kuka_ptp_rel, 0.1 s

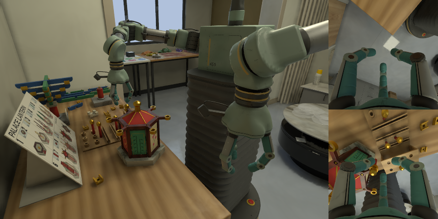R joints 107 47 -113 104 -111 94 -2, 492 -272 209, 1 -3 -100, -88 -47 1, 44, tips 0 -30 146, 26 15 146, -26 15 146. L joints 118 49 -127 92 -99 89 -116, 519 344 241, 0 0 -100, -58 -82 0, 40, tips 0 28 146, 24 -14 146, -24 -14 146. Torso joints 375. Base. Camera 866 497 532, -58 -70 -41, -76 65 -2

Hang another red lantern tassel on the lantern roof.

R: PTP_REL {A1 -1.05, A2 0.29, A3 -0.53, A4 -0.63, A5 0.01, A6 -1.40, A7 -4.15}
R: GRIP(44.5)
L: GRIP(39.9)
